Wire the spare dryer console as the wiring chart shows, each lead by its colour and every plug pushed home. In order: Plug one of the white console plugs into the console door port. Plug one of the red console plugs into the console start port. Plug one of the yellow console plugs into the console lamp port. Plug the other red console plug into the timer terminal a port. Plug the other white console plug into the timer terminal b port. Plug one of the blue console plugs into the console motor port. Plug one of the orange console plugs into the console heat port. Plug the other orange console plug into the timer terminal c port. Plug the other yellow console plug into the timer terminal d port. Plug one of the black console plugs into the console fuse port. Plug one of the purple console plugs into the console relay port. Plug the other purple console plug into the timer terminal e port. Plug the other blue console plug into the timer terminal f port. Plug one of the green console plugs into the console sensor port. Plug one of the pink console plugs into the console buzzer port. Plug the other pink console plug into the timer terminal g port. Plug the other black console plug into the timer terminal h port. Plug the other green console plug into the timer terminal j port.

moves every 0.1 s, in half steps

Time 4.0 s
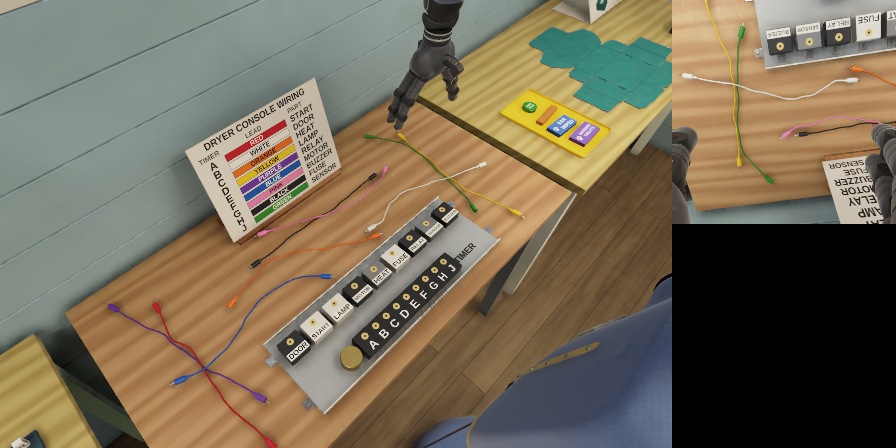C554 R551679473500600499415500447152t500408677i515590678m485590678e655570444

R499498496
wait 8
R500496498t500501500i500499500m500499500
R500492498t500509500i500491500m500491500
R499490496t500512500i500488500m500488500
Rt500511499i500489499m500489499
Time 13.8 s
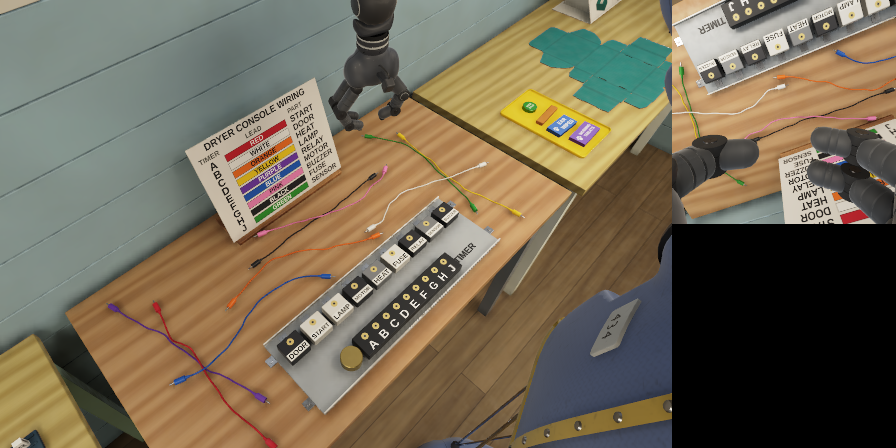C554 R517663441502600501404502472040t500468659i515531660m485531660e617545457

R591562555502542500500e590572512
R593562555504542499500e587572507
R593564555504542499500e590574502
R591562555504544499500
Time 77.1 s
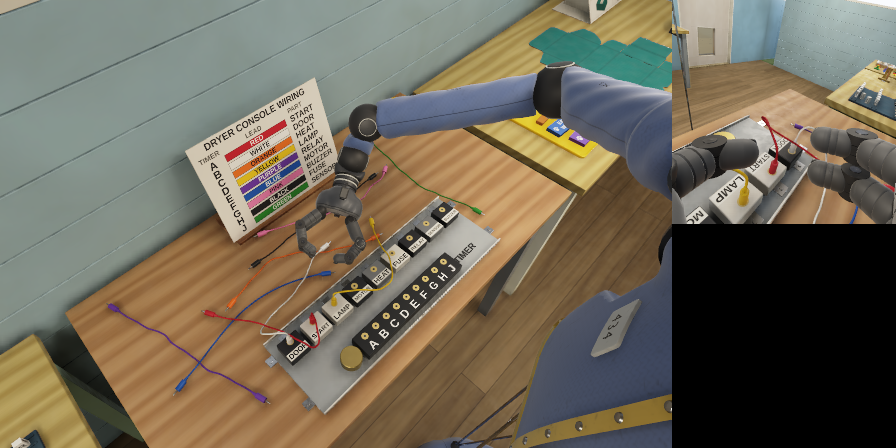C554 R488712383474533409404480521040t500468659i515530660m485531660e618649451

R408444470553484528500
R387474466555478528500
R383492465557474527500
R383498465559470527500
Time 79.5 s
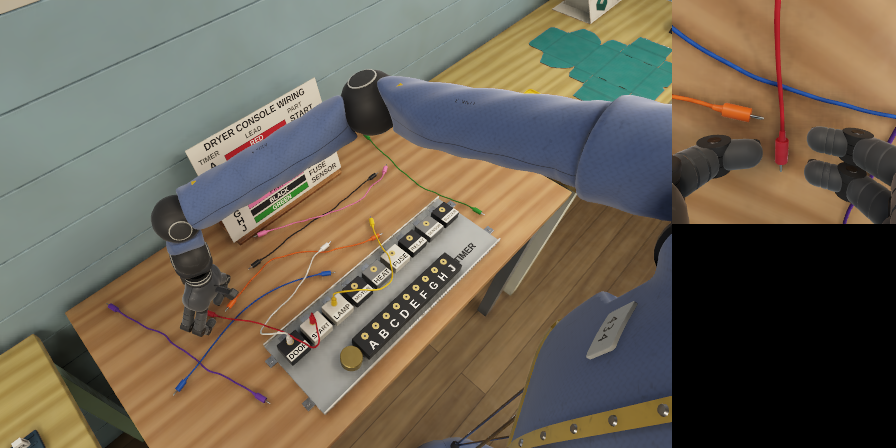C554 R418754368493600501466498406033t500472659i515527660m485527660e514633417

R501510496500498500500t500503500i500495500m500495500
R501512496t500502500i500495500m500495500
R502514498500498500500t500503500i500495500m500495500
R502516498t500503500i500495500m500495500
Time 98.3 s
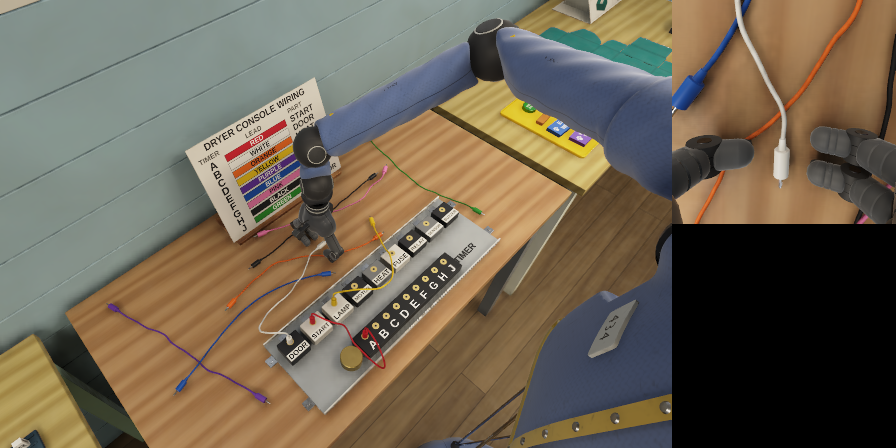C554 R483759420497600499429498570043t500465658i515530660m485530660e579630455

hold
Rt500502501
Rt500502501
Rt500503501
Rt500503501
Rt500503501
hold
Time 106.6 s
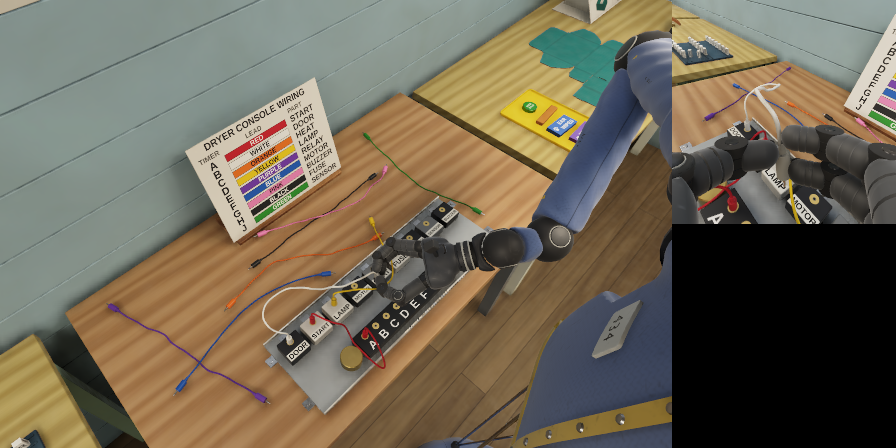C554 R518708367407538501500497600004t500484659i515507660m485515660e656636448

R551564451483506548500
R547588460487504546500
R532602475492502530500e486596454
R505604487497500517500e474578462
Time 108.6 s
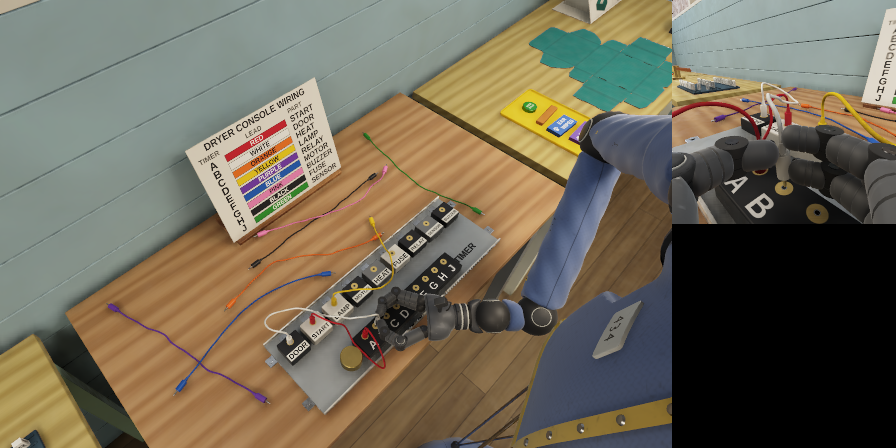C554 R519742359400508501502508600004t500484659i515507660m485515661e647670433

R497504496
R499504496
R502506498
R502506498
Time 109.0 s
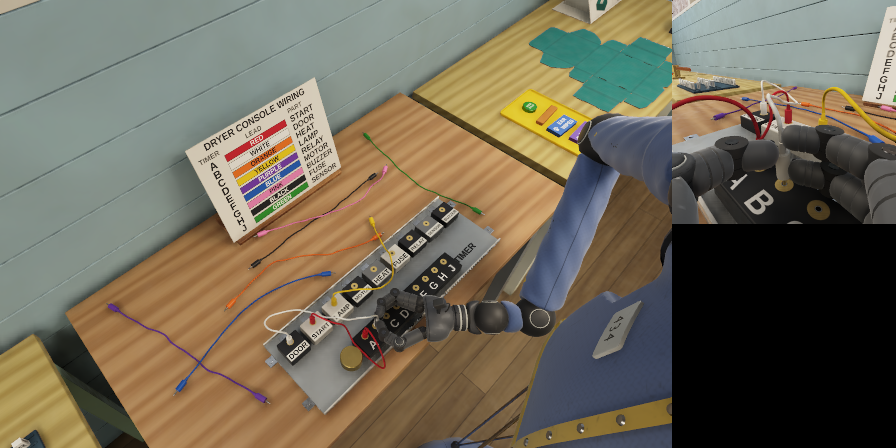C554 R519743359400507501502508600004t500484659i515507660m485515661e647671432

R502506498t500504498
Rm500496498
hold
hold
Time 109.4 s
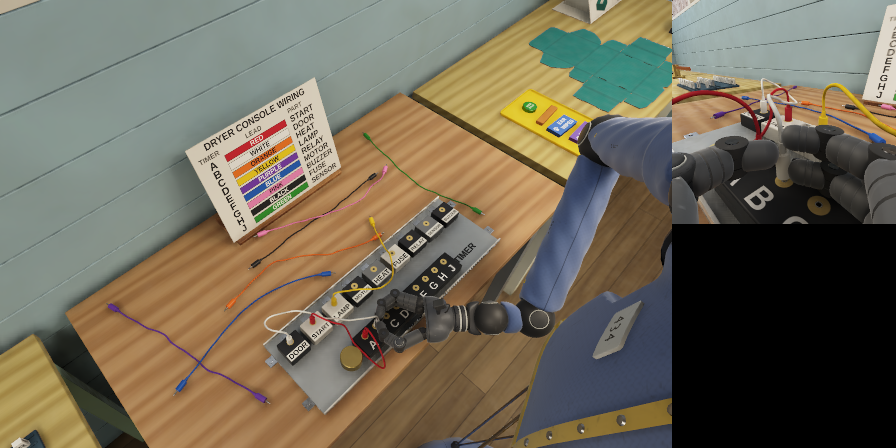C554 R519744359400507501502508600004t500484659i515507660m485515661e647672432

R502504498
R502508498
R502510498
R502512498i500496498
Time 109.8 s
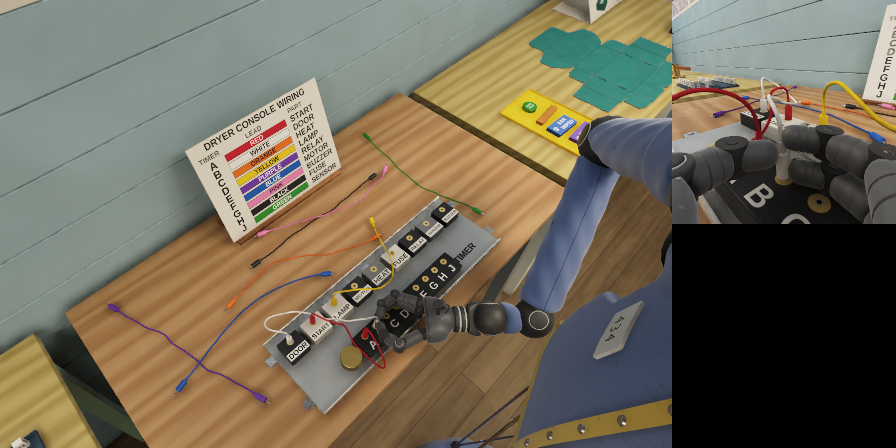C554 R519745359400507501502508600004t500484659i515507660m485515661e647672431

R502514498
R502514498t500505498m500495498
R502514498
Rt500506497i500495497m500495497
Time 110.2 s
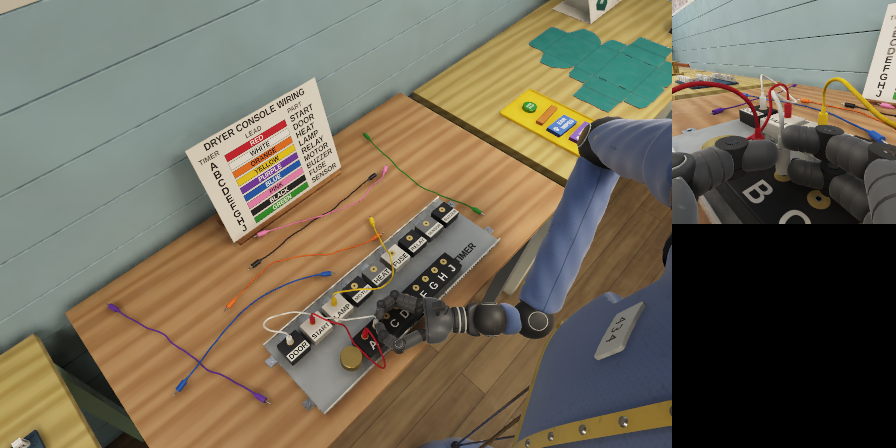C554 R519745359400508502502506600004t500484659i515507660m485514661e647673431

R502512498496500501500
Rt500507496i500494497m500494497
hold
R502506498t500505497i500497498m500496498
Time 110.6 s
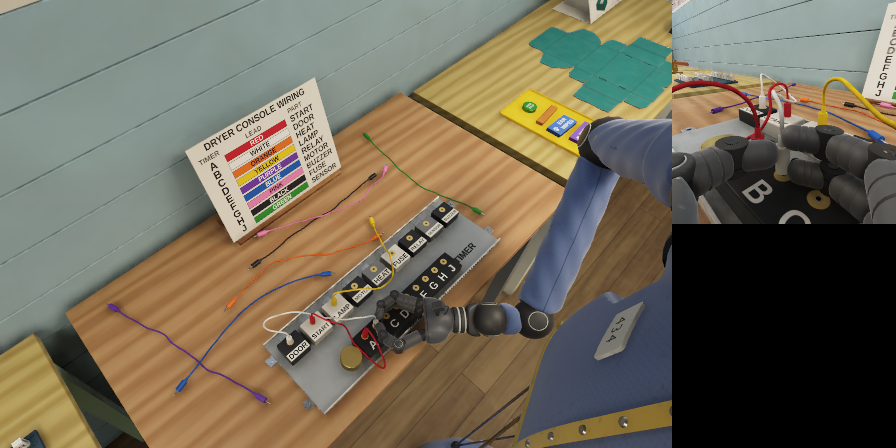C554 R519746359400509502502506600004t500484659i515507660m485514660e647673431

R502500498t500501499i500504499m500500499
Rt500499500i500508500m500502500
R502500498t500498500i500509500
Rt500498500i500506500
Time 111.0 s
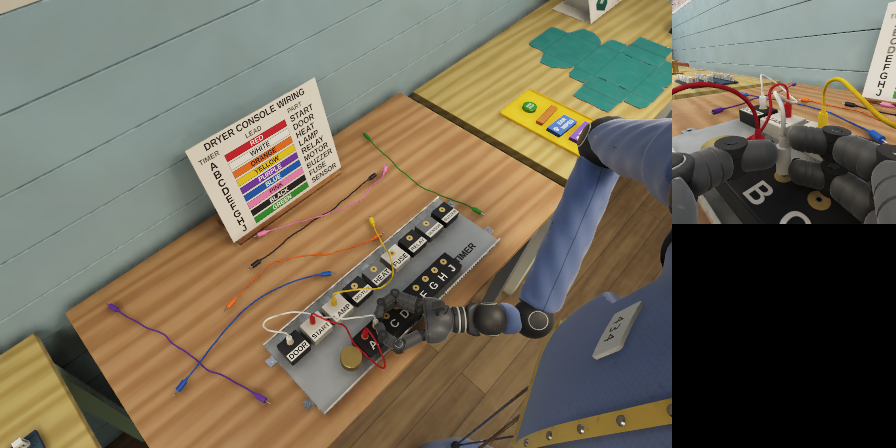C554 R519745359400509502502506600008t500483659i515514660m485515660e647672431

Rm500502500
R502498500e495496503
R502494500
R502492498m500502500
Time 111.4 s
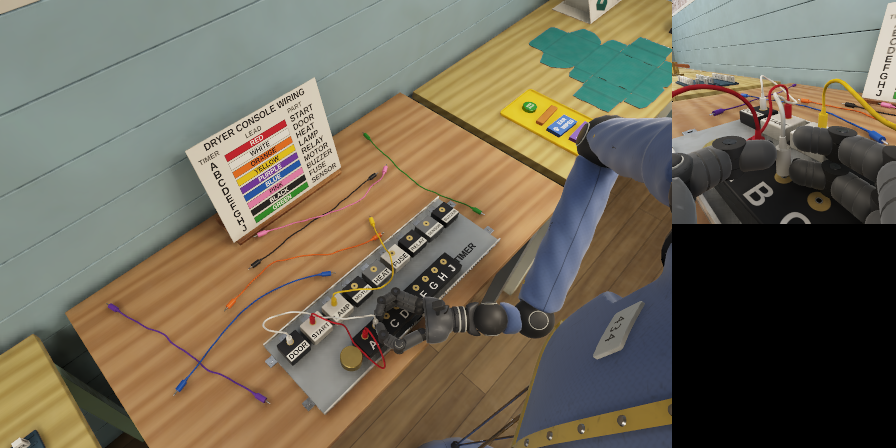C554 R519745359400508501502507600011t500482659i515516660m485516660e646672432

R502490498m500502500
Rm500501500
Rm500499500
Rm500499500
hold
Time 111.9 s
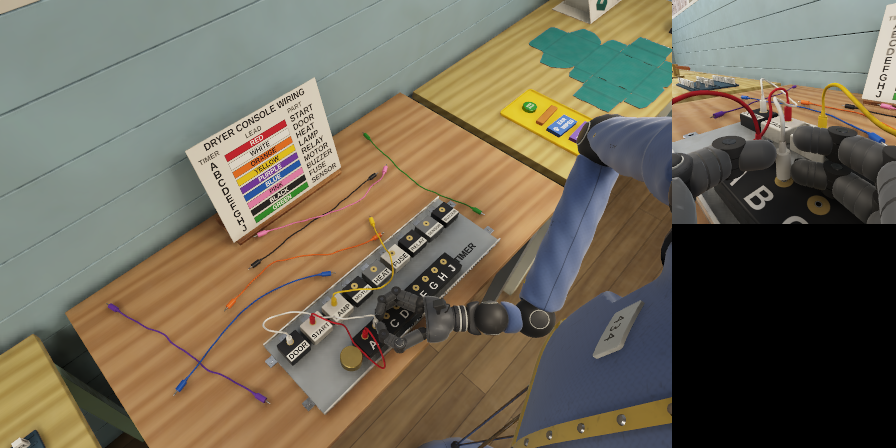C554 R519744359400508501502508600012t500482659i515516660m485516660e647672432

Rt500504500i500496500m500496500
Rt500505500i500495500m500495500
Ri500495500m500495500
Rt500499500i500495500m500500499
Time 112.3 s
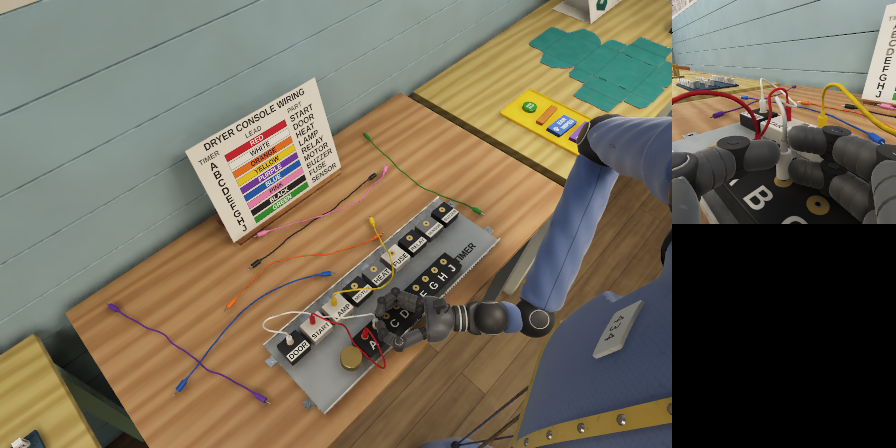C554 R519744359400508501502508600005t500485659i515511660m485515661e647672432

Ri500495500
Rt500502498i500499499m500497498
Rt500508496i500497497m500492497
Rt500512493i500494495m500489495
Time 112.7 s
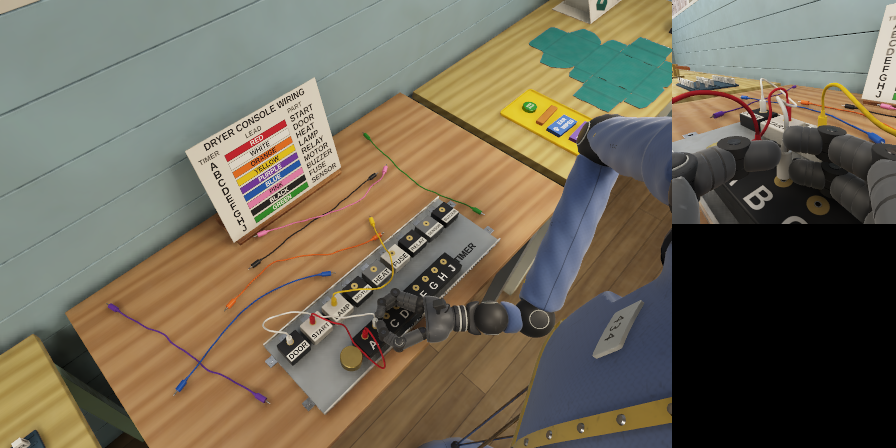C554 R519744359400508501502508600002t500487658i515508658m485515661e647672432

Rt500512493i500493496m500486493
hold
Rt500511494i500497499m500484492
hold
Ri500498499m500483491
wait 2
R500502498
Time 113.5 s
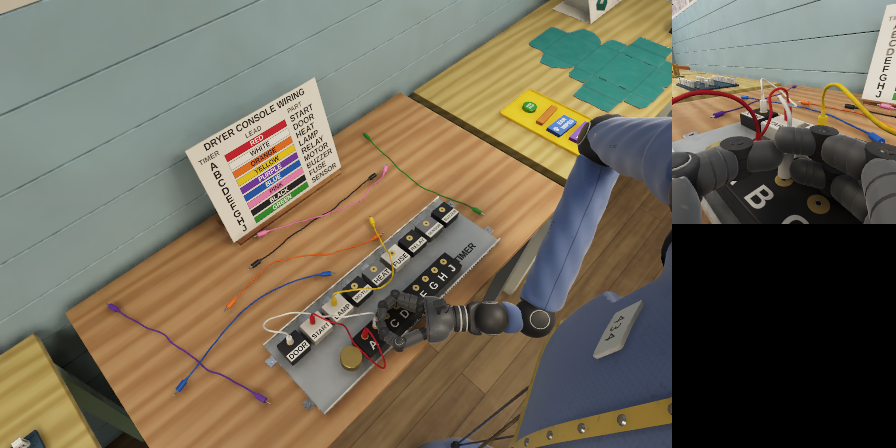C554 R519744359400508501502508600000t500488658i515502655m485516662e647672432

R500506498
R500510498
R500512498
R500512498
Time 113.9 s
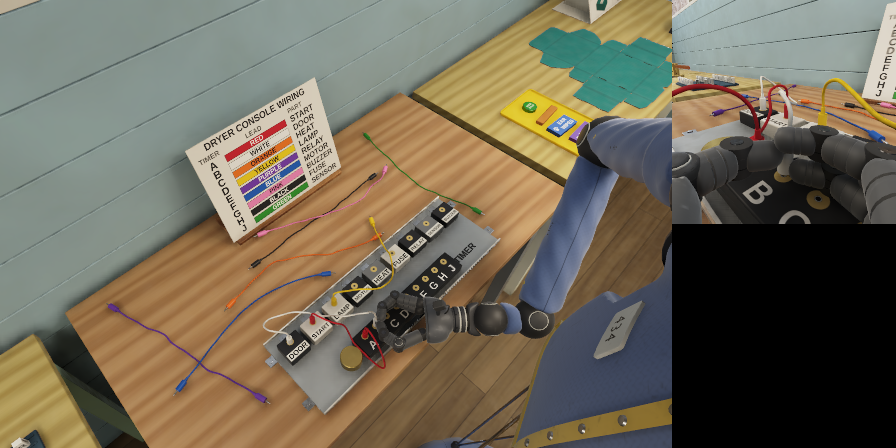C554 R519745359400508501502507600000t500488659i515502655m485515661e646672431

R500514498
Rt500513492i500498500m500484493
hold
hold
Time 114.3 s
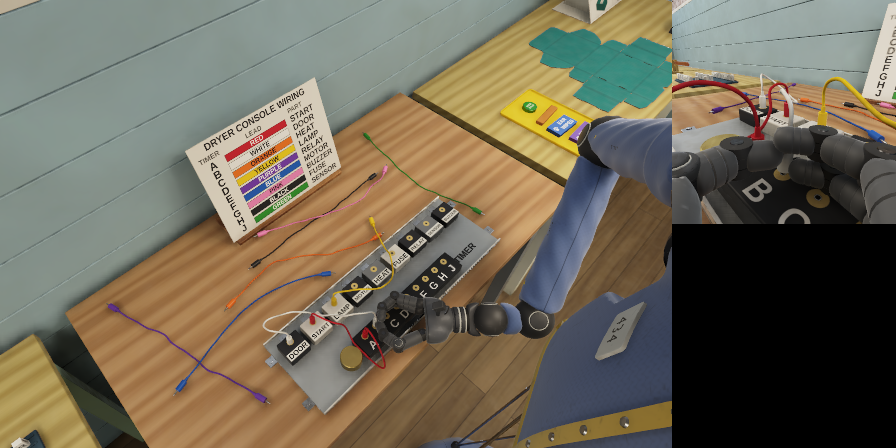C554 R519746359400509502502505600000t500488659i515501656m485515662e646672431

hold
R500514498
R500518498
hold
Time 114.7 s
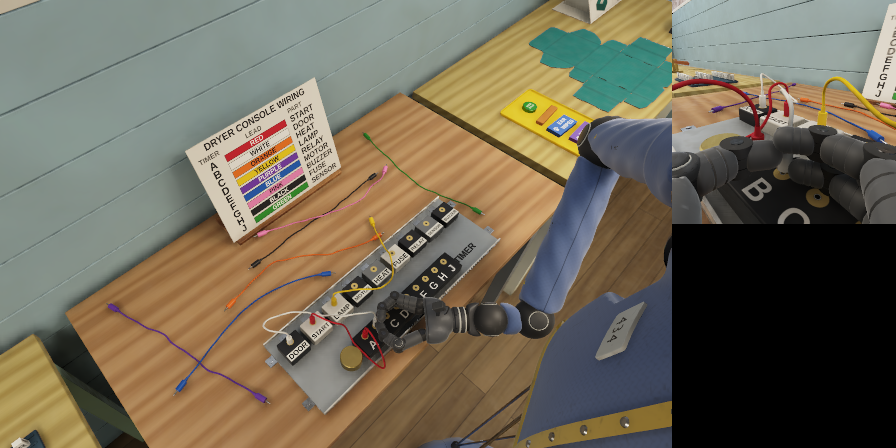C554 R519746359400509502502505600000t500488659i515501656m485515662e646672431

hold
R500512498t500510493m500488494
R500508498t500503498i500499500m500496498
R500502498t500499500i500501500m500501500
R500500498t500498500i500503500m500502500
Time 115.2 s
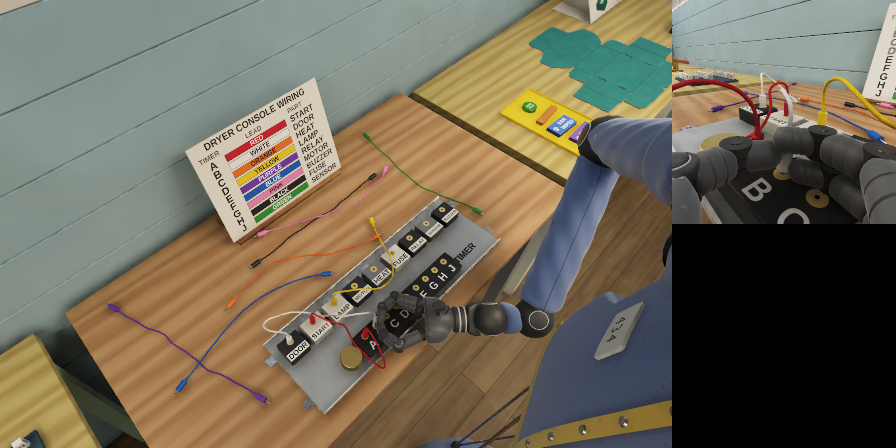C554 R519746359400509502502505600000t500487659i515501656m485515662e647672432

R499500496t500496500i500504500m500504500
R501500496t500496500i500505500m500506500
Rt500489500i500517502m500513499
Rt500483501i500520503m500519499
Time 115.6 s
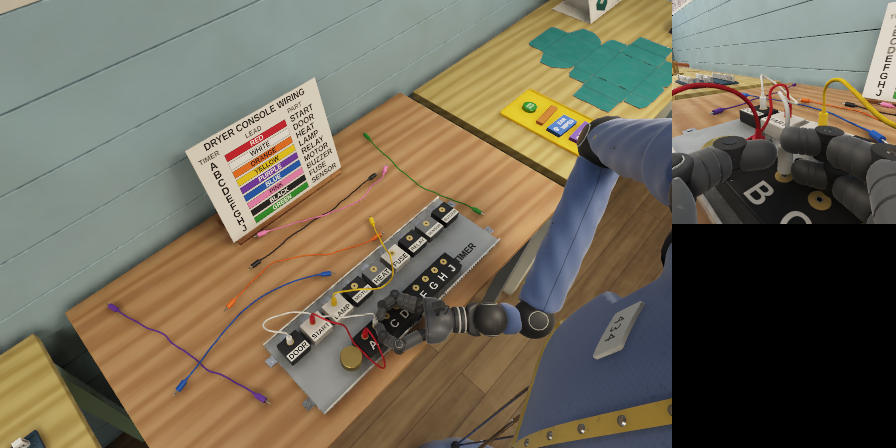C554 R519745358400508502502507600010t500481659i515509656m485518660e647672431

R502502500t500487501i500518504m500522499
Ri500514502m500518498
Rt500496499i500497502m500501500
R502498500502504502500t500499499i500496501m500495501
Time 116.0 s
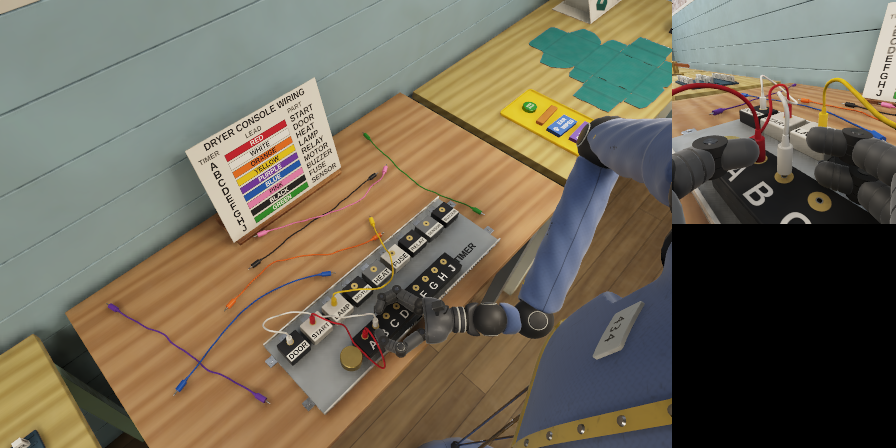C554 R519745359400508502502507600041t500468660i515527660m485537659e647672431

R502494500506506501500t500500499m500493501
R499492496506508501500i500495500
R497490496507508503500t500506500i500495500m500495500
R499494496504506501500i500495500m500495500
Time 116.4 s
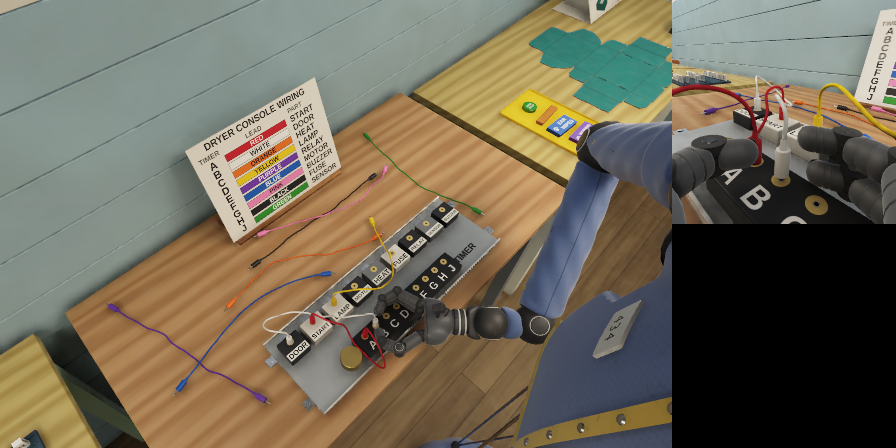C554 R519744359401508507507502600033t500469659i515519660m485529660e647675429

R500496498t500505500i500495500m500495500
Rt500504500i500495500m500495500
Rt500504500i500495500m500495501
Rt500504499i500495499m500495500
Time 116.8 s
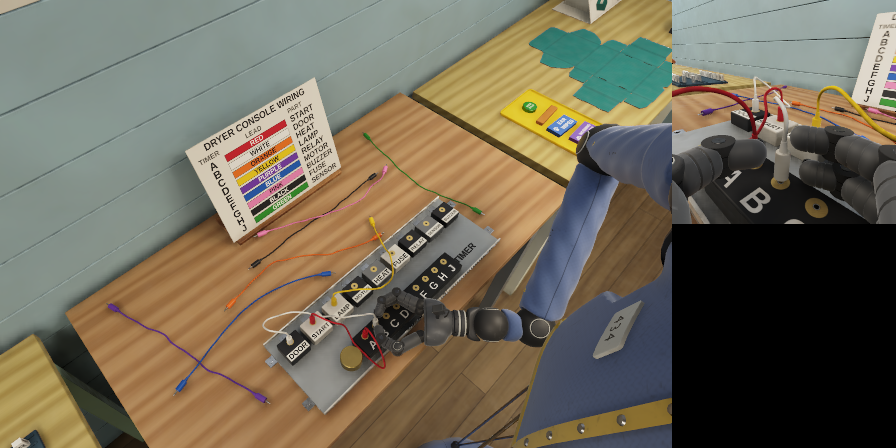C554 R519744359401508508508501600021t500475659i515513660m485523660e647676429

Rt500505500i500495500m500495500
Rt500505500i500495500m500495500
Rt500505500i500496500m500495500
Rt500505500i500495500m500495500
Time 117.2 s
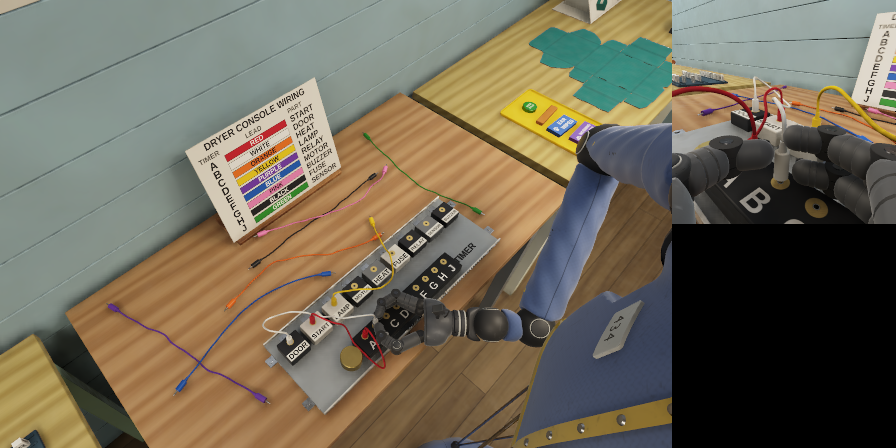C554 R519744359401508508508501600009t500481659i515508660m485517660e647676429

Rt500505500i500495500m500495500
Rt500502500m500495500
Rt500499499m500495500
Rt500501499i500498499m500499500
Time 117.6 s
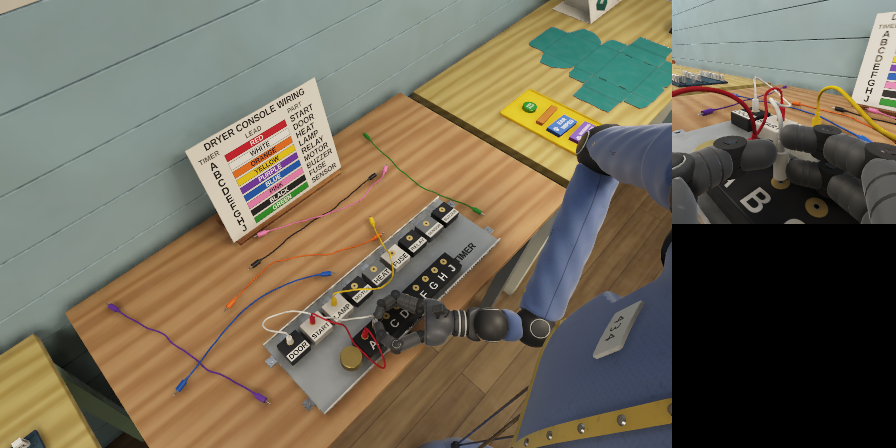C554 R519744359401508508508501600004t500482660i515505661m485512661e647676429

Rt500505497i500496497m500498498
Rt500506498
hold
hold
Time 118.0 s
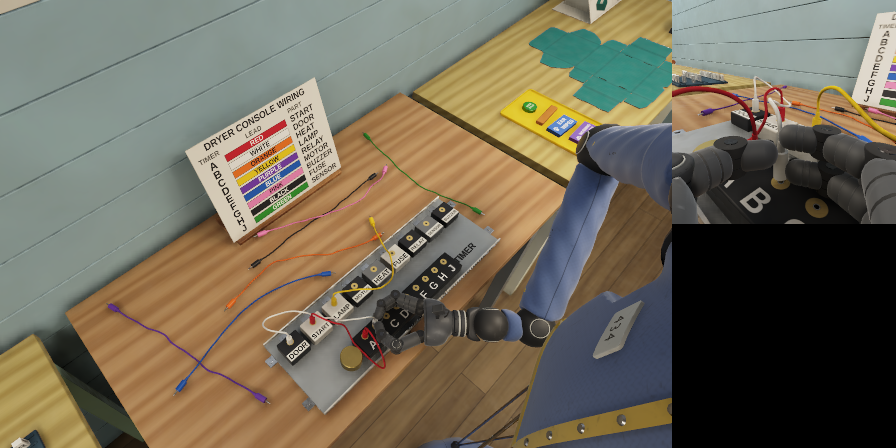C554 R519744359401508508508501600003t500483659i515505661m485512660e647676429

R500504498
R500508498
R502512498e494502501
R500514498i500495497m500497499
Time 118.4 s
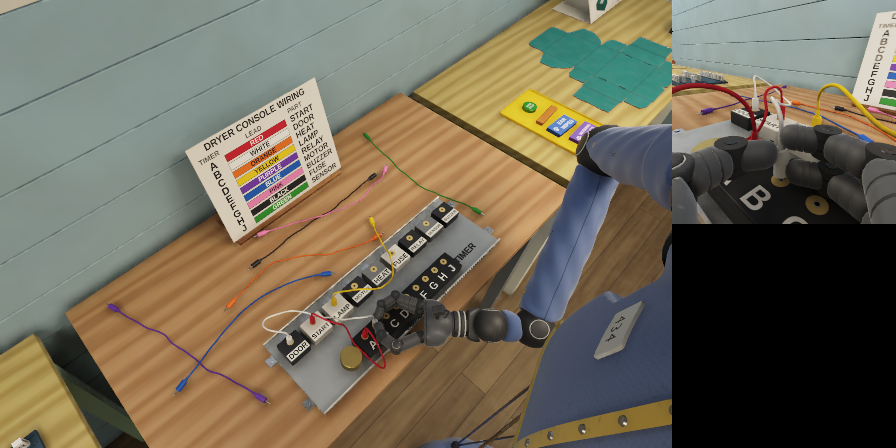C554 R519745359401508508508501600003t500483659i515506661m485512660e646676428

R500514498t500505498
R500512498t500506497i500493497m500497499
R500512498
Rt500507496i500493496m500496498
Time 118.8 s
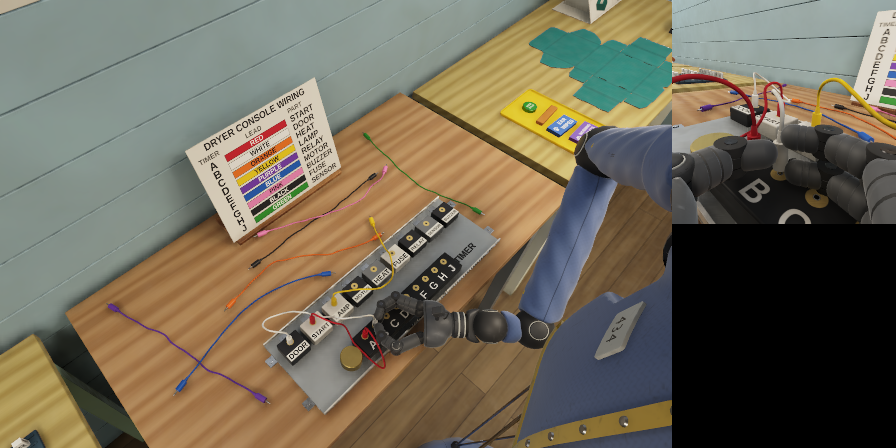C554 R519746359401508508508500600004t500483659i515507662m485512660e646677428

hold
hold
R500508498t500506496i500495496m500498498
R499506496t500498499i500506499m500506500
R499504496498500502500t500489500i500518500m500515501
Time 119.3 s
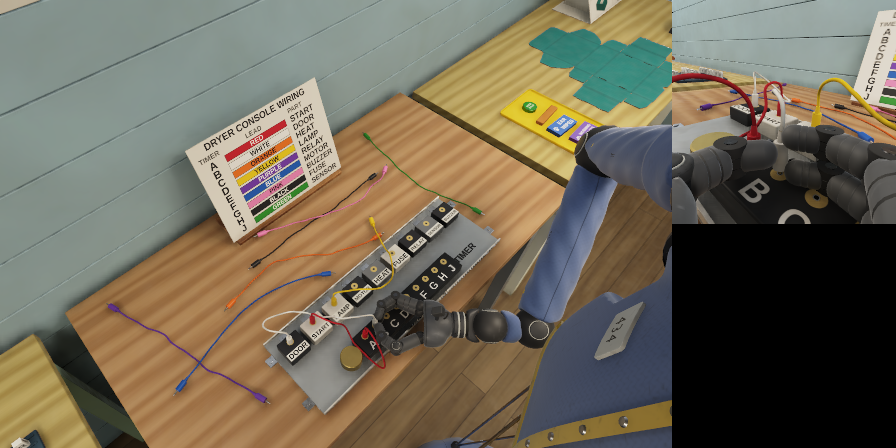C554 R519746359401508508508500600004t500483658i515508661m485512659e646676428

R500502498t500484502i500522500m500514501
Rm500515502
Ri500509499m500518501
Rm500517501
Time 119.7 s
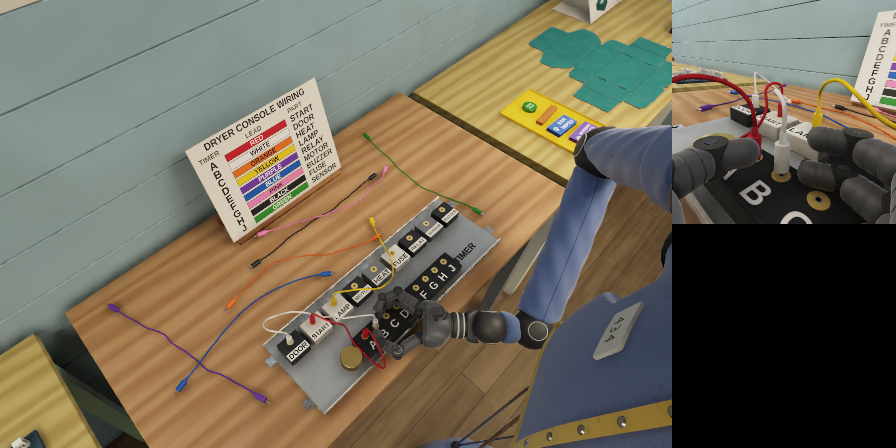C554 R518746359401508509509500600036t500468660i515529660m485525659e646677428

Rt500500499m500515501
R502500498t500499498i500495500m500501501
R504490497t500501499i500495500
R505480497t500506499i500495500m500496500
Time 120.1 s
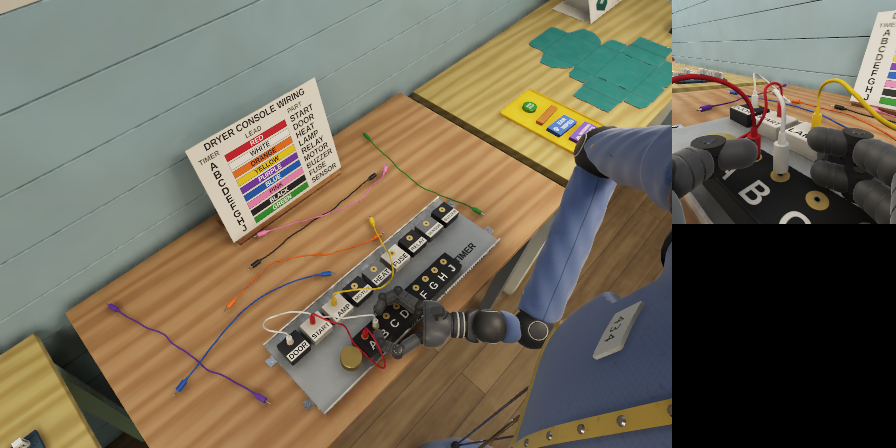C554 R519746359401508508509500600040t500467659i515527660m485533660e646677428

R505478497t500506500i500495500m500495500
R503484495i500495500m500495500
R501490496t500502500i500495500m500495500
Rt500502500i500495500m500495500
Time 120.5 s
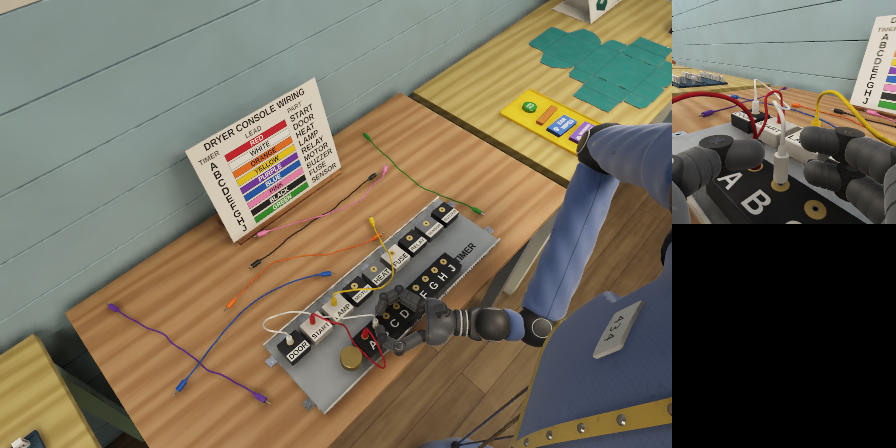C554 R519742359401507508508501600028t500473659i515521660m485527660e647675429

Rt500503500i500495500m500495500
Rt500504500i500495500m500495500
Rt500504500i500495500m500495500
Rt500504500i500495500m500495500
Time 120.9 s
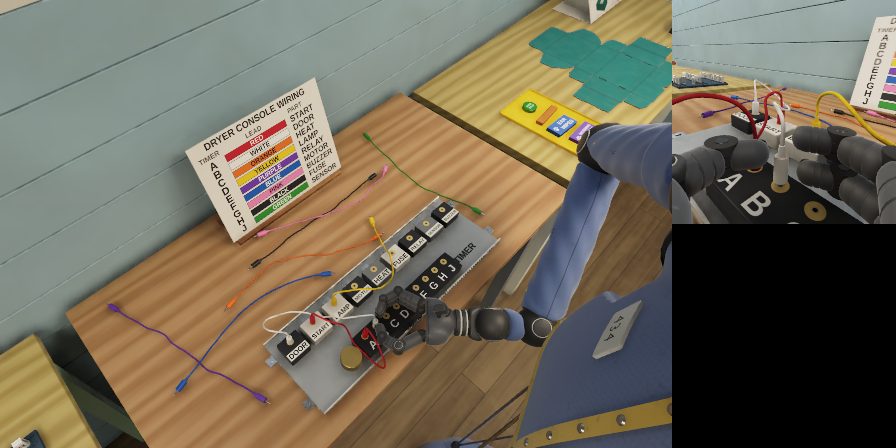C554 R519742359401507508508501600019t500477659i515515660m485521660e647675429

Rt500504500i500495500m500495500
Rt500504500i500495500m500495500
Rt500504500i500495500m500495500
Rt500505500i500496500m500495500
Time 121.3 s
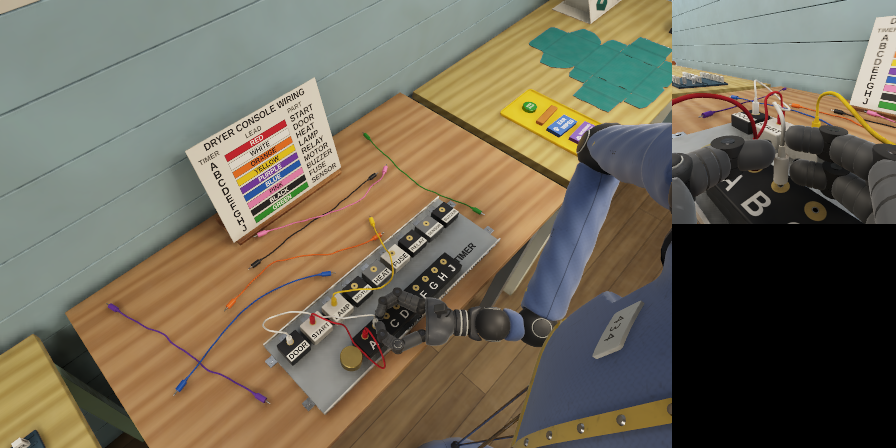C554 R519742359401507508508501600008t500482659i515509660m485515660e647675429

Rt500505499m500495500
Rt500505499m500495500
Rt500505500m500501500
Rt500502499i500498499m500498499
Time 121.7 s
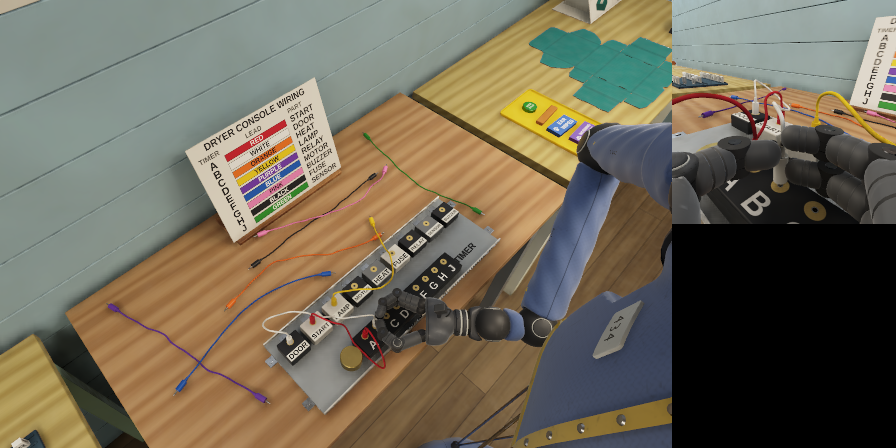C554 R519742359401507508508501600000t500487659i515507660m485512661e647675429

Rt500505496i500495497m500493496
Rt500507494i500493496m500490495
Rt500505496i500496498m500492496
R502502498t500506496i500497499m500490495
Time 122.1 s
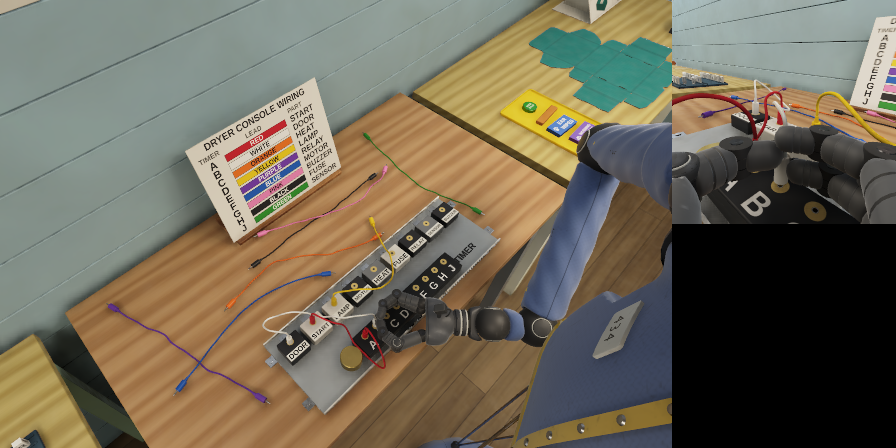C554 R519742359401507508508501600000t500488658i515502657m485513661e647675429

R502506498t500507496
R502510498t500508496i500497499m500489495
R502514498t500509495i500496498m500488494
R502518498t500510494i500495497m500487493
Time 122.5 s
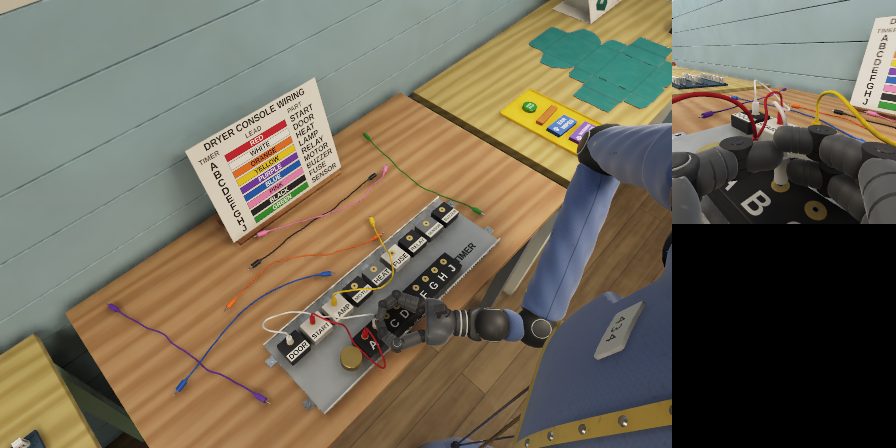C554 R519743359401507508508501600000t500488658i515501657m485513661e647676429

R502522498t500512493i500495497
R502524498
R498520500t500512493i500495497m500486493
R498522500
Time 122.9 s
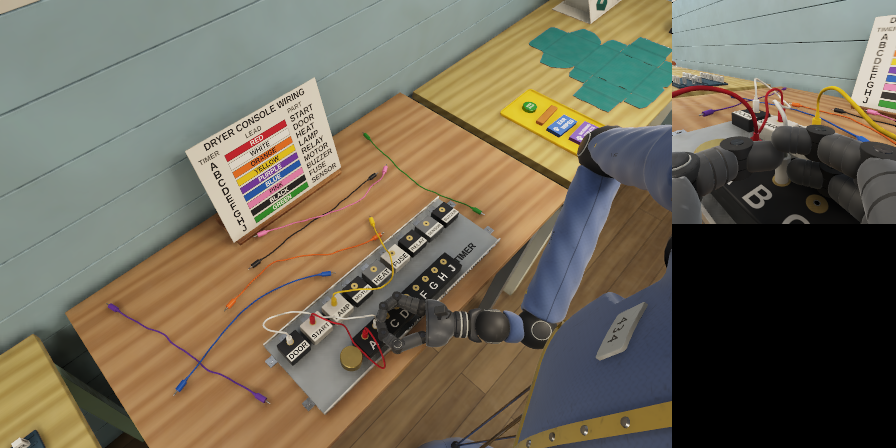C554 R520744359401506508509501600000t500488658i515499657m485514661e647676428

Re492502502
hold
hold
R498516500t500510494i500496498m500488494
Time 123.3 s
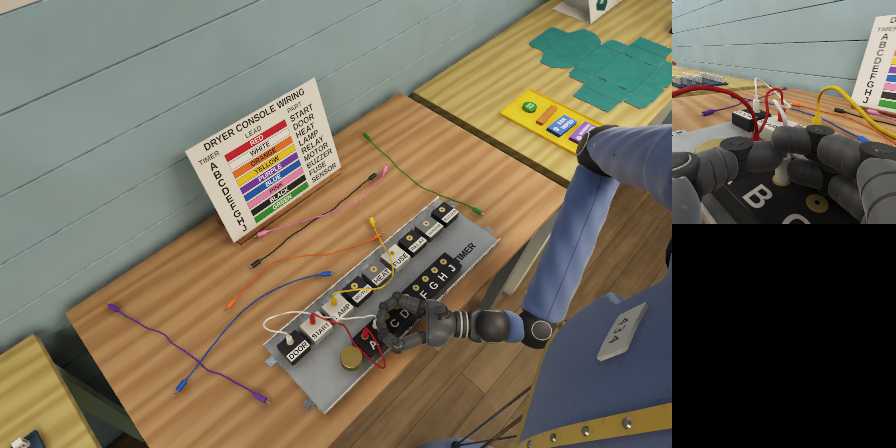C554 R520744359401506508508501600000t500488658i515499657m485514661e646676429

R498510500t500504498i500499499m500495498
R498506500t500499500i500501500m500501500
R498500500t500498500i500502500m500502500
Rt500496500i500503500m500504500
